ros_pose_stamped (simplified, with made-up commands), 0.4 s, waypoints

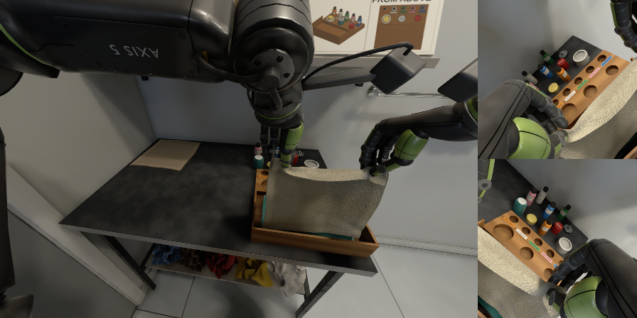R 381 -216 247, -1 6 -100, 98 21 0, 1, tips 16 44 122, 21 61 126, 3 60 125, -13 54 121, -27 56 109. L 375 -45 254, -1 -7 -100, -97 24 -1, 0, tips 16 -45 122, 22 -60 126, 4 -58 125, -13 -52 122, -28 -55 109. Base. Head 8 35. Camera 108 11 444, 81 11 -58, 14 -99 0
right_pose: {position: {x: 0.3805, y: -0.2155, z: 0.2472}, orientation: {x: -0.627, y: -0.778, z: -0.022, w: 0.023}}
right_gripper: {position: 0.0011}
right_thumb: {thumb_x: 0.0164, thumb_y: 0.0445, thumb_z: 0.1215}
right_index: {index_x: 0.0206, index_y: 0.0613, index_z: 0.1255}
right_middle: {middle_x: 0.0032, middle_y: 0.0598, middle_z: 0.1250}
right_ring: {ring_x: -0.0127, ring_y: 0.0542, ring_z: 0.1212}
right_little: {little_x: -0.0272, little_y: 0.0565, little_z: 0.1091}
left_pose: {position: {x: 0.3753, y: -0.0452, z: 0.2539}, orientation: {x: 0.615, y: -0.788, z: 0.024, w: 0.026}}
left_gripper: {position: 0.0000}
left_thumb: {thumb_x: 0.0159, thumb_y: -0.0446, thumb_z: 0.1218}
left_index: {index_x: 0.0218, index_y: -0.0596, index_z: 0.1258}
left_middle: {middle_x: 0.0041, middle_y: -0.0575, middle_z: 0.1246}
left_ring: {ring_x: -0.0128, ring_y: -0.0522, ring_z: 0.1216}
left_little: {little_x: -0.0281, little_y: -0.0550, little_z: 0.1091}
base: {forward: 0.0000, left: 0.0000, turn_left: 0.000}
head: {pan: 0.140, tilt: 0.618}

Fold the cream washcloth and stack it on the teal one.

right_pose: {position: {x: 0.3953, y: -0.2167, z: 0.2081}, orientation: {x: -0.627, y: -0.778, z: -0.021, w: 0.024}}
right_gripper: {position: 0.0000}
right_thumb: {thumb_x: 0.0184, thumb_y: 0.0657, thumb_z: 0.1107}
right_index: {index_x: 0.0200, index_y: 0.0435, index_z: 0.1186}
right_middle: {middle_x: 0.0041, middle_y: 0.0520, middle_z: 0.1216}
right_ring: {ring_x: -0.0127, ring_y: 0.0545, ring_z: 0.1216}
right_little: {little_x: -0.0273, little_y: 0.0569, little_z: 0.1091}
left_pose: {position: {x: 0.3901, y: -0.0456, z: 0.2177}, orientation: {x: 0.614, y: -0.788, z: 0.025, w: 0.026}}
left_thumb: {thumb_x: 0.0188, thumb_y: -0.0660, thumb_z: 0.1103}
left_index: {index_x: 0.0201, index_y: -0.0413, index_z: 0.1186}
left_middle: {middle_x: 0.0048, middle_y: -0.0508, middle_z: 0.1214}
left_ring: {ring_x: -0.0128, ring_y: -0.0521, ring_z: 0.1216}
left_little: {little_x: -0.0280, little_y: -0.0550, little_z: 0.1091}
base: {forward: -0.0001, left: -0.0001, turn_left: 0.000}
head: {pan: 0.140, tilt: 0.621}
